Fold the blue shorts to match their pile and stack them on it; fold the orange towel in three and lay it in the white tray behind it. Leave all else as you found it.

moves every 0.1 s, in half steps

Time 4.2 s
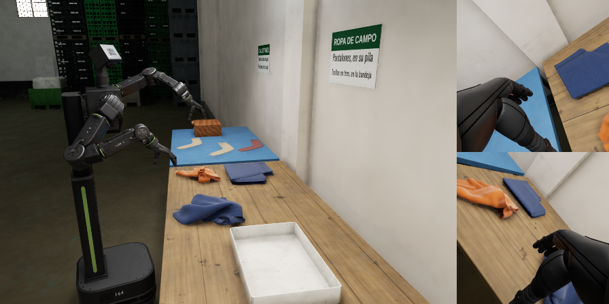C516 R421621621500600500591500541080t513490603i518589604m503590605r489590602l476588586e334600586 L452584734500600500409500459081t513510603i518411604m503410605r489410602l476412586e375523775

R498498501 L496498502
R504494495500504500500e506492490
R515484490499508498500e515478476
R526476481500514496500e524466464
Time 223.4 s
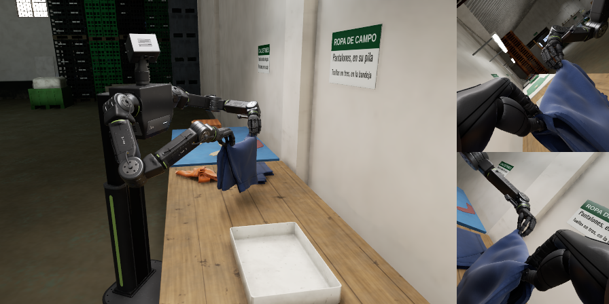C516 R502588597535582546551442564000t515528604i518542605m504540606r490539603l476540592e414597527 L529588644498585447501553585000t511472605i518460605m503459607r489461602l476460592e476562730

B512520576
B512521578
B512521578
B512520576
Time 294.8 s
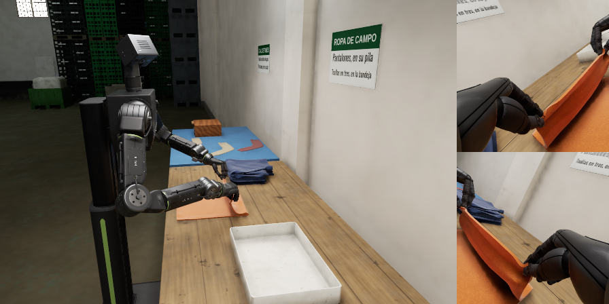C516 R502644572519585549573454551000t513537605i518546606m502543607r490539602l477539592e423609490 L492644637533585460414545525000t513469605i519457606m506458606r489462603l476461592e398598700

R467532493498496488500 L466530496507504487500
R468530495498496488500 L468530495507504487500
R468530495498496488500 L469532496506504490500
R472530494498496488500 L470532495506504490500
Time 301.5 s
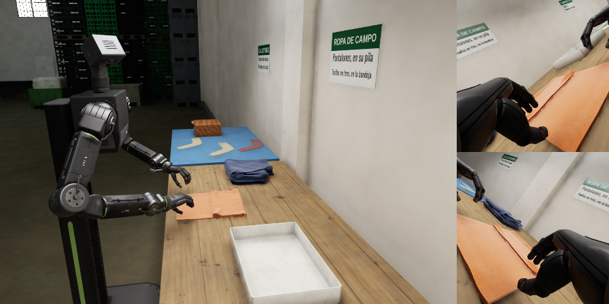C516 R453650562532582547563445555034t513516605i518563605m504563605r490563602l477565592e376603478 L441650631545583466423555532035t512484604i518437605m503437605r490436602l477435592e344601687

R479500507486512512500 L485498490508488516500l500496500
R480502509484514513500i500501500 L486502487509486518500
R480504509482516514500 L489504488512484518500l500499500
R481506508482518517500 L488504486513482520500
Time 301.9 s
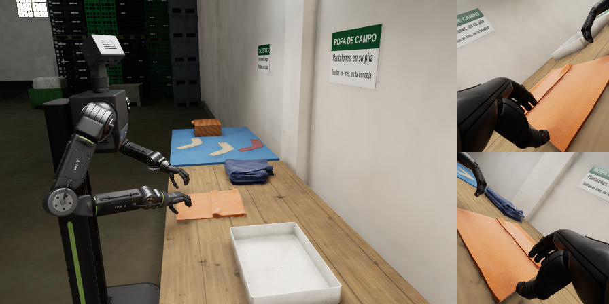C516 R449651563528588537570455555041t513512605i518567605m504566605r490567602l477569592e363609490 L439651629539589474415545528042t512488604i518434605m503433605r490433602l477431592e340604682

R481506508482520517500 L488506486513482520500
R482508509482520517500 L489508488511482521500
R484510508480520518500 L490510490512482523500
R489512508480518518500e472518583 L493510490512482523500
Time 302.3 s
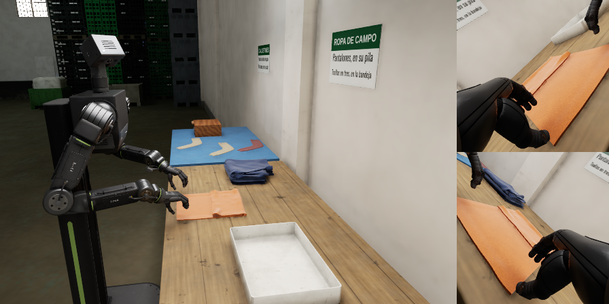C516 R446652564523594524580468550041t513512605i518567605m504566605r490567602l477569592e353614506 L437652627529594485408532521042t512488604i518434605m503433605r490433602l477431592e337609673

R490512507480518518500e486514564 L495512491512482523500
R492514506480518518500e499512548 L497514490514482522500
R496514505482518517500e508512536 L498514492514482522500
R497516504485516515500e511512528 L499516494512484518500
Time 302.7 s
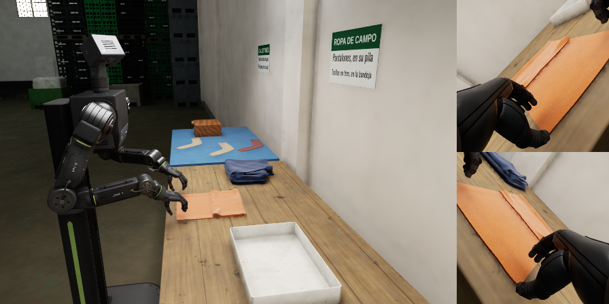C516 R444655565515598511588482544041t513512605i518567605m504566605r490567602l477569592e352616516 L436655626517598494402518513042t512488604i518434605m503433605r490433602l477431592e338614664

R499518503488512511500e512510518 L500518496508488516500
R498522501492508506500e512506505 L501524497
R500528500e511504492 L500528500503498505500
R500530500e511502483 L500530500
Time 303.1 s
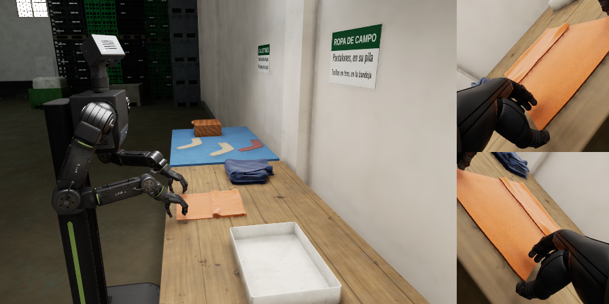C516 R444659565510599504591489539041t513512605i518567605m504566605r490567602l477569592e353617517 L436659626510599499401511508042t512488604i518434605m503433605r490433602l477431592e340616660

R499530498e513502482 L500528500
R499520498e509500486 L500520500
hold
hold
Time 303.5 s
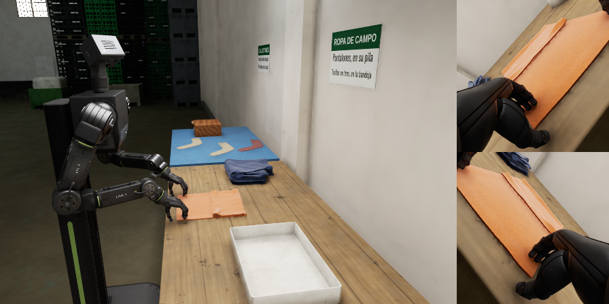C516 R444662565510599504591489539041t513512605i518567605m504566605r490567602l477569592e355618515 L436662626510599499401510508042t512488604i518434605m503433605r490433602l477431592e340616659

hold
R501502502t500503500i500497500m500498500r500497500l500498500e507502496 L502502499t500497500i500503500m500503500r500503500l500503500
R504504503t500505500i500495500m500495500r500495500l500495500e513502491 L504504500t500495500i500505500m500505500r500505500l500505500
R506504503i500495500r500495500e518504486 L506504499m500505500r500505500l500505500
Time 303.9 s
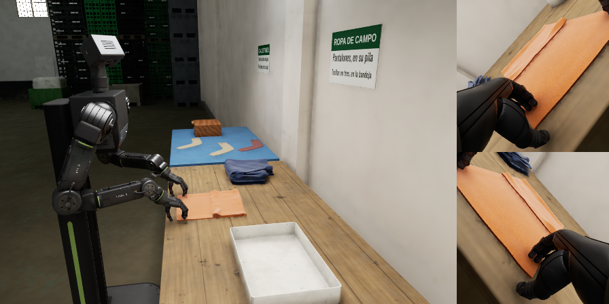C516 R444663565510599504591489539038t512513604i518564605m504564605r490565602l477567592e356618514 L436663626510599499401510508039t512487604i517436605m503435605r490435602l477434592e340617659

R509504504500500500500i500495500m500495500r500495500l500495500e519502485 L509504500i500505500m500505500r500505500l500505500
R511504503t501505500i500495500m500495500r500494500l500495500 L511504499i500505500m500505500r500505500l500505500
R511504503i500495500m500495500r500494500l500495500 L512504501t500496500m500505500r500506500l500505500
R511504503i500495500m500495500r500494500l500495500 L511504499t500495500i500505500m500505500r500506500l500505500
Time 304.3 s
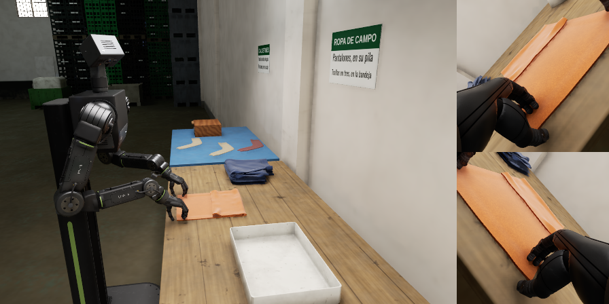C516 R445663565510599504591490539030t512515605i518558605m504558605r490558602l477560592e359618512 L437663626510599499401510508032t512486604i517442605m503441605r490442602l477440592e341617659

R509504504500500500500t500506500i500495500m500495500r500494500l500495500 L509504500i500505500m500505500r500506500l500505500
R509504504i500495500m500495500r500494500l500495500 L509504500t500495500m500505500r500506500l500505500
R509504504t500507500i500495500m500495500r500494500l500495500 L510504502t501494500i500505500m500505500r500506500l500505500
R510504502t500507500i500495500m500495500r500494500l500494500 L511504499i500505500m500505500r500506500l500505500
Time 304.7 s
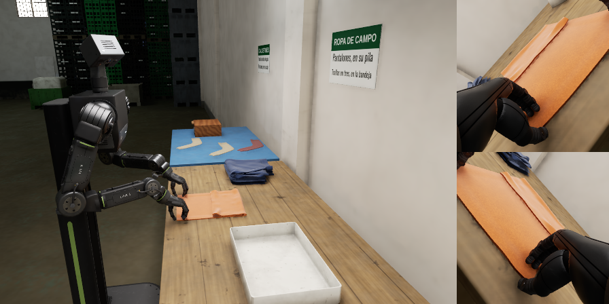C516 R446663566509599504591490539022t512518605i518552605m504552605r490551603l477554592e360619513 L438663626510599499401510508024t512483605i517447605m503447605r490449602l476446592e343618659

R510504502t500508500i500495500m500495500r500494500l500495500 L511504499t500494500i500505500m500505500r500506500l501505500
R511504503t500508499i500494500m500495500r500494500l500494500 L509504500t500494500i500505500m500505500r500506500l501505500
R509504504t500508499i500494500m500495500r500494500l500494500 L509504500t500493500i500505500m500505500r500506500l500505500
R508504502t500508499i500494500m500495500r500494499l500494500 L509504500t500493500i500505500m500505500r500506500l500505500
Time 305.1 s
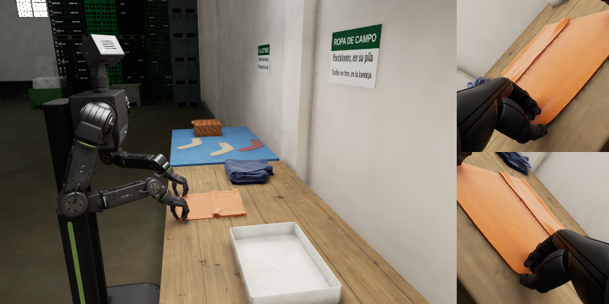C516 R448663567510599504591490539008t512525605i518546606m504547605r489544603l476547592e361619514 L440663626510599499401510508014t513479605i517453605m503453605r489456603l477452592e344618658

R505504502i500494499m500495500r500494499l501494500 Lt500492500i500505500m500505500r500506499l500505500
Rt500507500i500494499m500495500l501494500 L504504500t500492500i500505500m500505500l500505500
R503504501t500502500m500495500 Lt499491499i500505499m500505500l500505500
Rt500505499i500499500m500499500 Lt499490499i500505499m500506500
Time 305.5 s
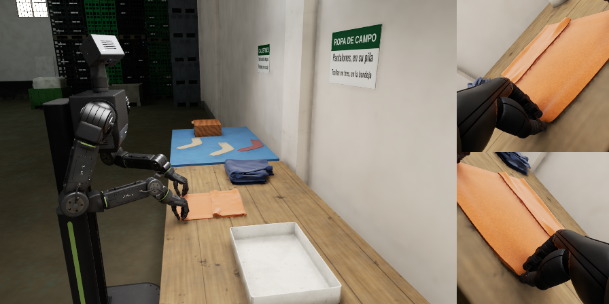C516 R449662567510599504591489539003t513526606i518540605m504543606r489538602l477541592e362620514 L441662626511599499401511508005t514475606i517458605m503457606r489462602l476458592e345618658

Rt501519494i499494497m500494497 Lt500487496i500505498m500504498
Rt503531487i498489494m500492495 L500506500t501474490i499511495m501507496
Rt504537481i498483491m501489494 Lt504464482i498517491m501510493
Rt504531483i498486492 Lt504463481i497518490m501511493
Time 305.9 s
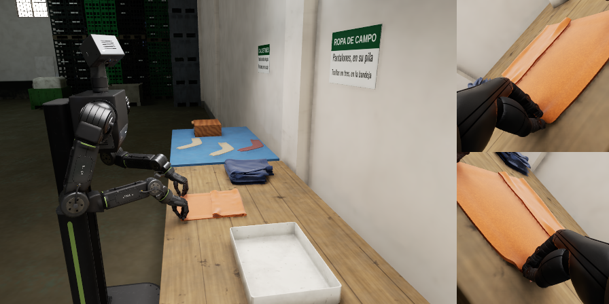C516 R449663567510599504591489539000t511537603i518538604m503539604r489538602l477540592e362620514 L441662626511599499401511508000t514472605i519459605m504458606r489462602l477460592e345618658

Rt505526486 Li497518491m500511494
Ri498485492
Rm502493497
R500498500 L500506500
